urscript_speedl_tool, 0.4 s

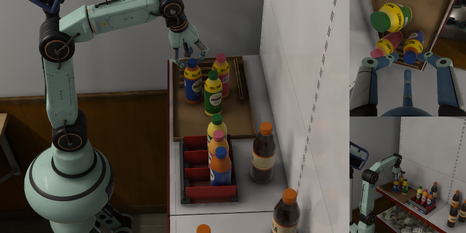R 0 1008 1285, 22 96 18, -91 14 38, 46, tips 0 -31 146, 27 15 146, -27 15 146. Base. Camera 1199, -4 70 71, 100 6 0

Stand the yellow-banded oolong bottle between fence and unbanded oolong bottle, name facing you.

speedl(in_tool([0.011, 0.005, 0.036, 0.00, 0.00, 0.00]), a=5)
rq_move(172)
set_thumb([0.000, 0.000, 0.000])
set_index([0.000, 0.000, 0.000])
set_middle([0.000, 0.000, 0.000])
set_base([0.000, 0.000, 0.000])
